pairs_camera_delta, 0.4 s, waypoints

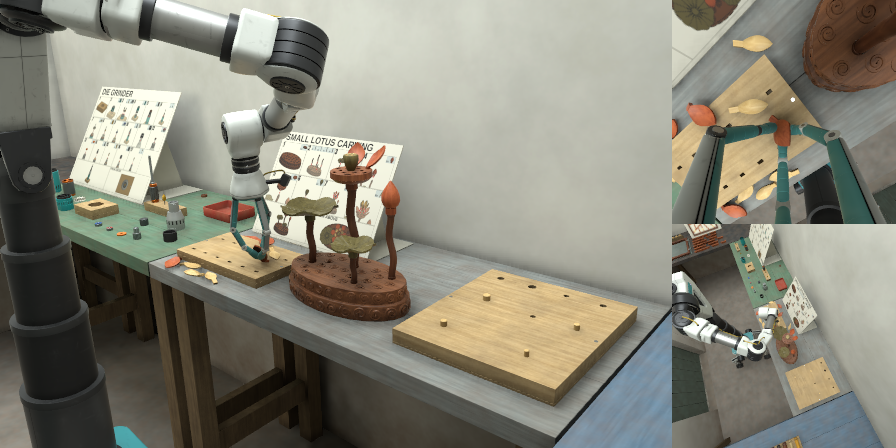R -177 70 1395, 8 92 38, -37 38 -85, 4, tips 0 -18 198, 5 1 199, -3 -1 199. Base. Camera 543, -4 -95 -31

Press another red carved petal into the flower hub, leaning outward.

position x=+0 y=-10 z=-3 rotation rx=-0.1 ry=+0.0 rz=+0.0 grip=+12 thumb thumb_x=+0 thumb_y=+10 thumb_z=-3 index index_x=-19 index_y=-9 index_z=-9 middle middle_x=+19 middle_y=-9 middle_z=-9 | base forward=+0 left=+0 turn_left=+0.0
